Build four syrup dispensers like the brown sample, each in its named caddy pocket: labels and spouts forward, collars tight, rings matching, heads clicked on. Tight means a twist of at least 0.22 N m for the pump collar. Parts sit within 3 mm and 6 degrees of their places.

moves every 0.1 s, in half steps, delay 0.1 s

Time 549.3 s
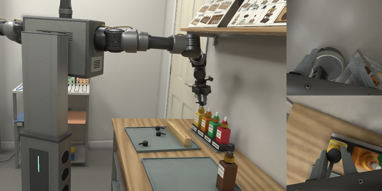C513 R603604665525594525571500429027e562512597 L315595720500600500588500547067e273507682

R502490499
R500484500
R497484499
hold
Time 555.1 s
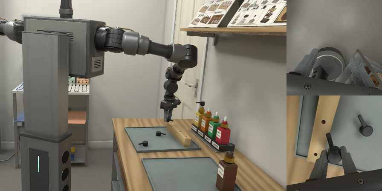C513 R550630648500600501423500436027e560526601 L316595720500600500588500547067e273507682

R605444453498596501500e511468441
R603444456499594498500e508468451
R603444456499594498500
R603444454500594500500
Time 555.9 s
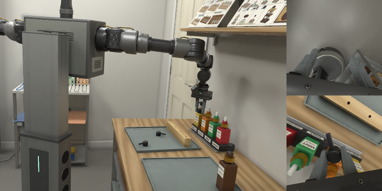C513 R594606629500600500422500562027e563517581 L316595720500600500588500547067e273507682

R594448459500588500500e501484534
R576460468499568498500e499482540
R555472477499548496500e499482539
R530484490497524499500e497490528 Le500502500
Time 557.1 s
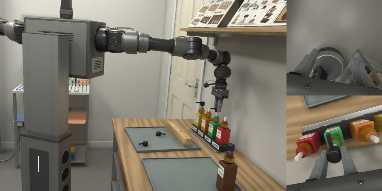C513 R614602620500600499477501597027e563515592 L316595720500600500588500547067e273507682

R499518498
R499516498
R500516500
hold
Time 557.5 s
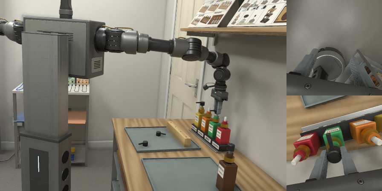C513 R614604620500600500477500597027e563517592 L315595720500600500588500547067e273507682

hold
R502506499
R502498499
R502490499
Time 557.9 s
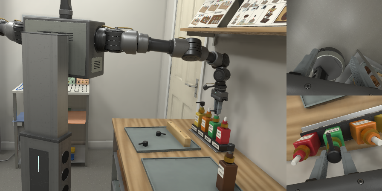C513 R614605620500600500477500597027e563517592 L315596720500600500588500547067e273507682

R500484500
R497486499
R497492499
hold
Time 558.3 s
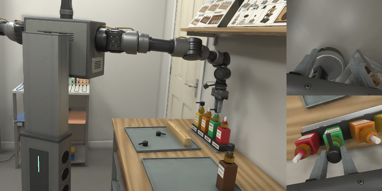C513 R614603620500600500477500597027e563516592 L316595720500600500588500547067e273507682

hold
R502508499
R500516500500500500517
hold
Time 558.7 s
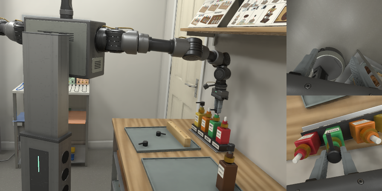C513 R614604620500600500477500597027e563516592 L316595720500600500588500547067e273507682

R500504500
hold
hold
R500500500
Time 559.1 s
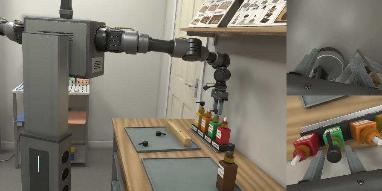C513 R614605620500600500477500597044e563517592 L316595720500600500588500547067e273507682

hold
hold
R482484496500488500500
R459476493500470500503
R427496485500446500500
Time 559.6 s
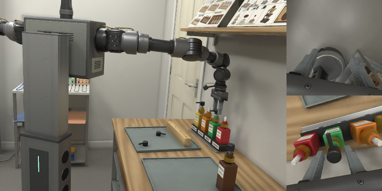C513 R612604620500600500474500597044e563516590 L316595720500600500588500547067e273507682

R397524478500424500500
R381540475501412502500
R378546479501408502500
R378548483501408502500
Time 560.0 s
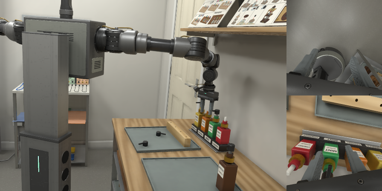C513 R594606616501600500432501574047e563515570 L316595720500600500588500547067e273507682

R378548491501408502500
R379550506499406503500
R383552521499406503500
R387554539501408502500
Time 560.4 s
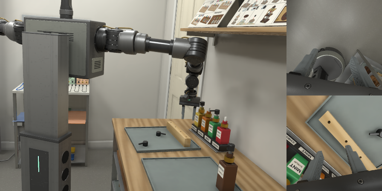C513 R569616615501600500401501516047e562516563 L316595720500600500588500547067e273507682

R392554550501410502500
R395552557501412502500
R403548557501418502500e499530600
R421540546500434500500e495526589
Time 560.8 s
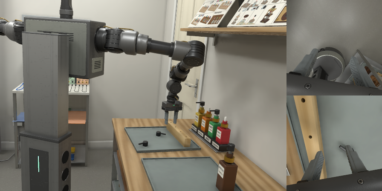C513 R546627624500600500412500452047e563521578 L316595720500600500588500547067e273507682

R443528532500454500500e492522564
R469514515500476500500e497510533
Re499504509
R500500500
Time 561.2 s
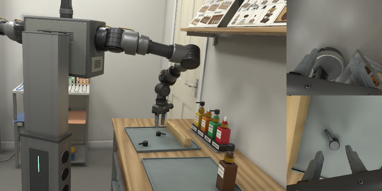C513 R534634631500600500435500424047e562526592 L316596720500600500588500547067e274506682

R502500499501500502500
hold
R500500500500500500500
hold
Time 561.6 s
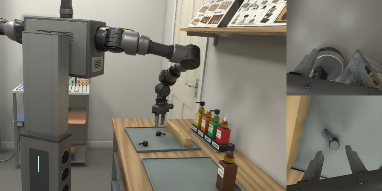C513 R534634631500600500435500424047e562526592 L316595720500600500588500547067e274506682

hold
R500522500
R500546500
R502556499
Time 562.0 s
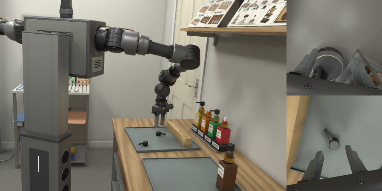C513 R534635631500600500435500424047e561527592 L316595720500600500588500547067e274506682

R500550500
R500540500
R500528500
R499514498
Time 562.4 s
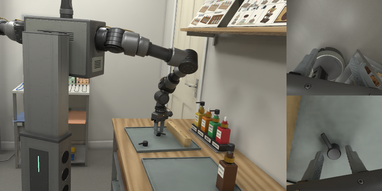C513 R534646631500600500435500424047e560533596 L316595720500600500588500547067e274506682

hold
R500500500
R502500499500500500460
R500500500500500500460
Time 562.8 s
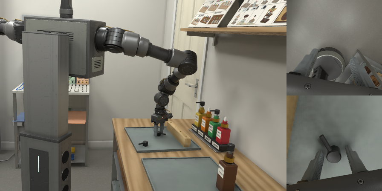C513 R534648631500600500435500424047e560534596 L316595720500600500588500547067e274506682

R500500500500500500460
R500500500500500500460
hold
hold
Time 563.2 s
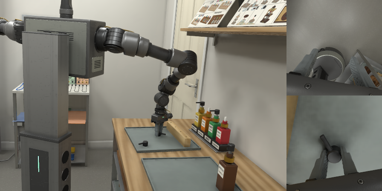C513 R534648631500600500435500424027e560534596 L316595720500600500588500547067e274506682

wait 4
R511470496500510500500
R526440491500522500500
R560430477500548500500e517446439
R587438464500572500500
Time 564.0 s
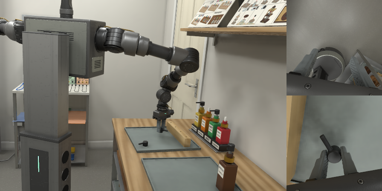C513 R538640630500600500427500431027e561530592 L316595720500600500588500547067e274506682

R604444458500584500500
R610444458500588500500
R607444461500588500500
R606442459500588500500
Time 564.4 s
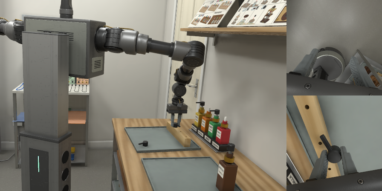C513 R559628622500600500401500485027e563521576 L316595720500600500588500547067e274506682

R606442459500588500500
R608442458498588501500
R606444459498588501500
R608444458499588498500
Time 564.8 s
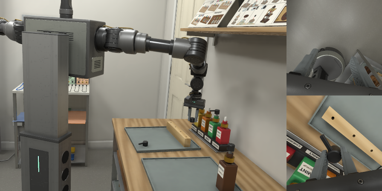C513 R581616613499600500412499547027e562516565 L316595720500600500588500547067e274506682

R609444460499588498500
R608442458499588498500
R606442459497586499500
R600448464497580499500e511494562
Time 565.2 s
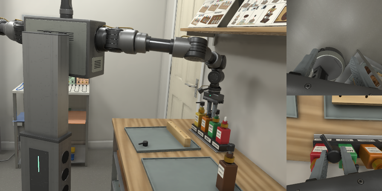C513 R604604604500600501458499591027e562515564 L316595720500600500588500547067e274506682

R581458470497566499500e508490571
R561468481499548498500
R532482489499526498500
R511494496
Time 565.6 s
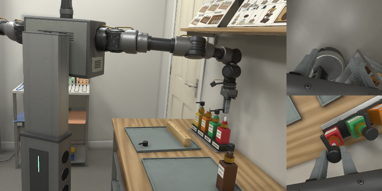C513 R619596599499600501500499600027e563514578 L316595720500600500588500547067e274506682

hold
hold
R500520500
R501538502498498501500
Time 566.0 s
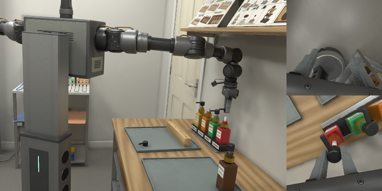C513 R619595598500600500501500600027e563514580 L316595720500600500588500547067e274506682

R501538502
R503528501
R500522500
R499518498
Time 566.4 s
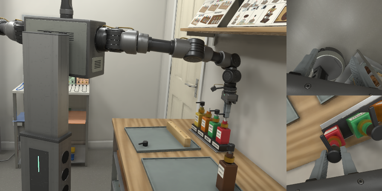C513 R620603599500600500500500600027e563517582 L316595720500600500588500547067e274506682

R499516498
R500518500
hold
hold
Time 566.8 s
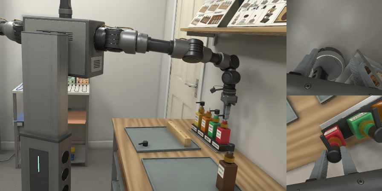C513 R619605599501600500500500600027e563518583 L315596720500600500588500547067e274506682

R502508499
R502500499
R500492500
R500484500
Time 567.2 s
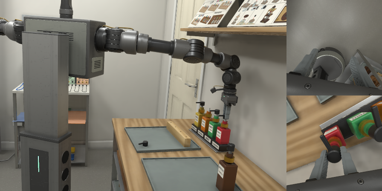C513 R620605599500600500500500600027e563518583 L316595720500600500588500547067e274506682

hold
R497492499
hold
hold
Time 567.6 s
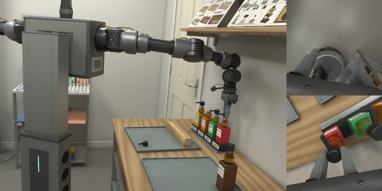C513 R619602599500600500500500600027e563517582 L316595720500600500588500547067e274506682

R500508500
R500516500500500500517
R498512501
hold
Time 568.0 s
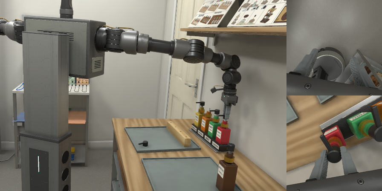C513 R620605598500600500500500600031e563518583 L316595720500600500588500547067e274506682

R500502500
hold
hold
hold
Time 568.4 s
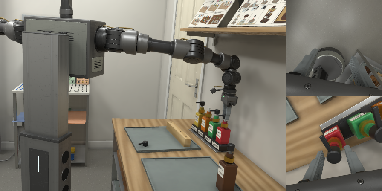C513 R620605599500600500500500600044e563518583 L316595720500600500588500547067e274506682

hold
R485482499500486500500
R465470497500468500503
R434486493501444502500
R410516491499424504500
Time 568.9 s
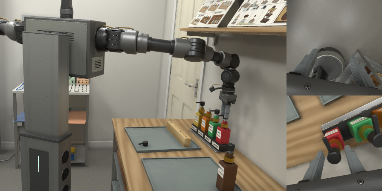C513 R616602599500600500490500599044e563516575 L316595720500600500588500547067e274506682

R393532490498408505500
R385536491496400506500
R378538491496396506500
R378540489496394506500
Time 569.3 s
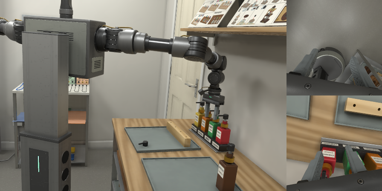C513 R596607597499600497434501575047e560514557 L316595720500600500588500547067e274506682

R377540487496394506500e490502470
R379538487493394504500e492504482
R382538488494394502500e496504495
R383538492494396502500e503502509
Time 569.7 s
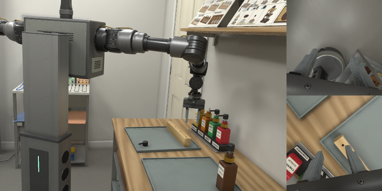C513 R571615594500600492400501509047e558514550 L316595720500600500588500547067e273507682

R380540491494394500500e508506525
R383538492496396499500e509514539
R381538492495396498500
R384538494497396497500
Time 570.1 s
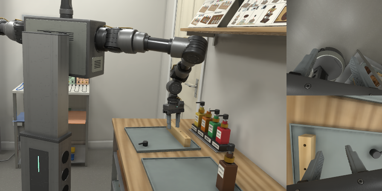C513 R547623592508599491422501437047e560515555 L316595720500600500588500547067e274506682

R386536495497398497500
R391534495499402496500e504562596
R408528496499418496500e500566580
R431520496501440497500
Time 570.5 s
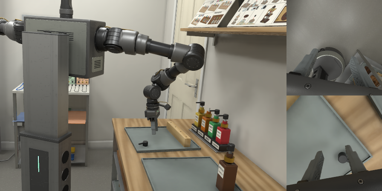C513 R523630591516599497484500401047e562526573 L316595720500600500588500547067e274506682

R459512497500466500500
R485504499500486500500
hold
hold
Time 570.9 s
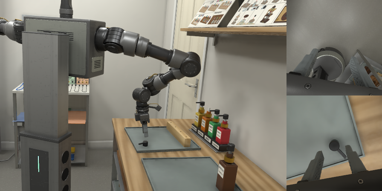C513 R513633591517598502514500401047e561534580 L316595720500600500588500547067e274506682

hold
hold
R503524501
R507546502
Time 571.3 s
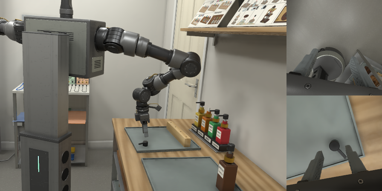C513 R513633591517598502514500401047e561534580 L316595720500600500588500547067e274506682

R508556499
R506550500
R503540501
R501526502
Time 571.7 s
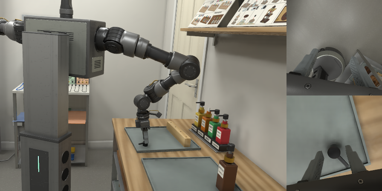C513 R514644591517598502514499401047e560538577 L316595720500600500588500547067e274506682

R498514501
hold
hold
R500500500500500500460
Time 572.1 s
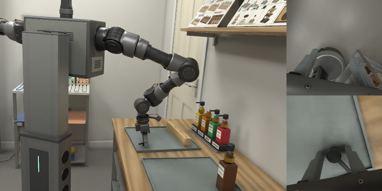C513 R514647591517598502514500401047e559540577 L316595720500600500588500547067e274506682

R500500500500500500460
R501500502500500500460
R500500500500500500460
R500500500500500500472
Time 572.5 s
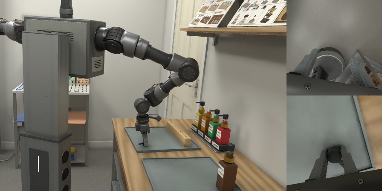C513 R514647591517598502514500401027e559540577 L316595720500600500588500547067e274506682

hold
hold
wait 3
R511470507
R529442516500504500500
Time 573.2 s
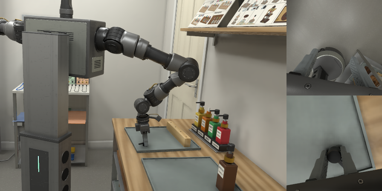C513 R514647591517598502514500401027e559540577 L316595720500600500588500547067e274506682

R559436530500508500500
R585444545500512500500
R600450552500512500500
R606450555499512498500
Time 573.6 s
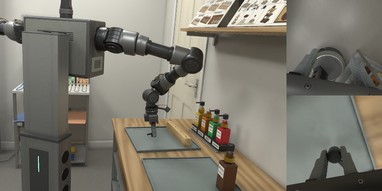C513 R528634598517599502508500400027e562528572 L316595720500600500588500547067e274506682

R604450555499514498500
R604450557500514500500
R602450556500512500500
R604450555499514498500
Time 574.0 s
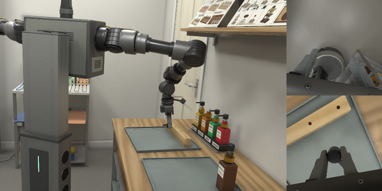C513 R549624610517599500499500400027e562520566 L316595720500600500588500547067e274506682

R604450555499514498500
R602452556499512498500
R602450556500512500500
R604450555499512498500
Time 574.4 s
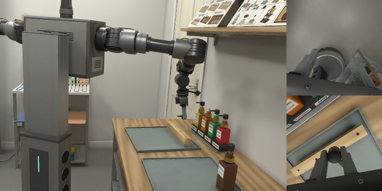C513 R571614621517599498490500401027e562517568 L316595720500600500588500547067e274506682

R602450556499514498500e506488555
R602450556499514498500
R602448556499512498500
R599452555499512498500
